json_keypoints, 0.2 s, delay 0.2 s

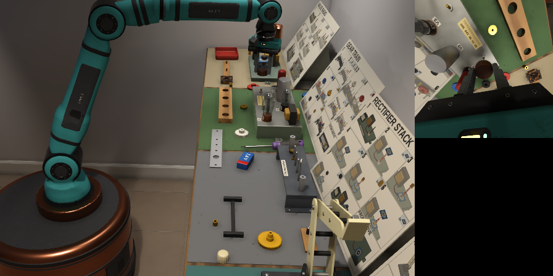R 819 -157 982, 0 0 -100, -74 67 0, 38. Camera 67 -1564 1626, 30 80 -51, 94 -35 1
{"arm": {"points": [819.1, -157.3, 1101.6, 840.4, -177.0, 981.6, 797.2, -137.8, 981.7]}}

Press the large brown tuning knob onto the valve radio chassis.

{"arm": {"points": [819.0, -157.8, 1066.7, 826.3, -164.7, 946.7, 811.2, -151.0, 946.7]}}
